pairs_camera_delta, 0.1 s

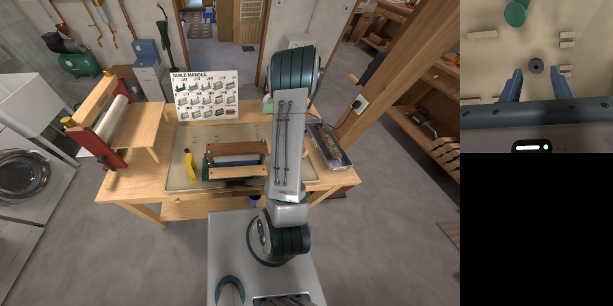R 272 -11 837, -1 58 81, 8 81 -58, 42. Base. Camera 741, 0 -59 -81

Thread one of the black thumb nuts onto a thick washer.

position x=-1 y=+2 z=+3 rotation rx=+0.0 ry=+0.2 rz=+0.2 | base forward=+0 left=+0 turn_left=+0.0
